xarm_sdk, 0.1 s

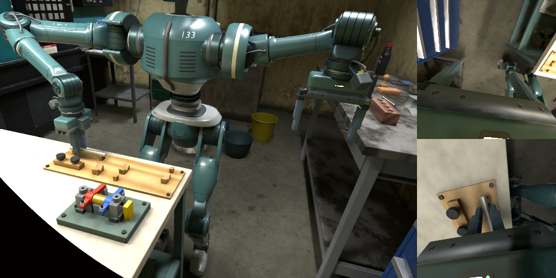R 330 -231 36, 0 0 -100, -100 0 0, 20. L 357 468 252, 0 0 -100, 0 -100 0, 110. Base. Camera 936 335 488, -86 -19 -47, -26 96 7
right.set_servo_cartesian([330.0, -230.8, 35.5, 179.7, -0.1, -89.7])
right.set_gripper_position(151)
left.set_servo_cartesian([356.6, 468.0, 251.6, -180.0, 0.0, 0.0])
left.set_gripper_position(850)
base.move(0.0, 0.0, 0.0)

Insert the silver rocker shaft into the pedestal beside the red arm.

right.set_servo_cartesian([330.0, -231.0, 35.5, 179.8, 0.0, -89.8])
right.set_gripper_position(0)
base.move(-0.1, -0.1, 0.0)
